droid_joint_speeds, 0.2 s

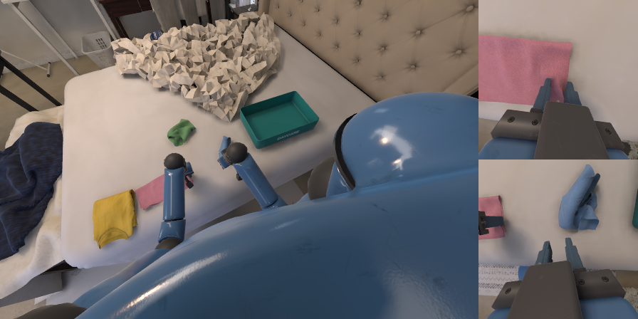R joints -13 -9 128 -1 -96 3, 437 -136 121, 40 7 -91, 17 -98 0, 29. L joints -21 9 93 -5 -94 18, 503 75 26, 17 3 -98, -3 -100 -4, 29. Torso joints 586. Base. Camera 88 -29 809, 42 -21 -88, -45 -89 0

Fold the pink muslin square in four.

[0.00, 0.00, 0.00, 0.00, 0.00, 0.00, 0.69, -0.01, 0.00, 0.00, 0.00, 0.00, 0.01, 0.69, 0.000, 0.000, 0.000, 0.00]
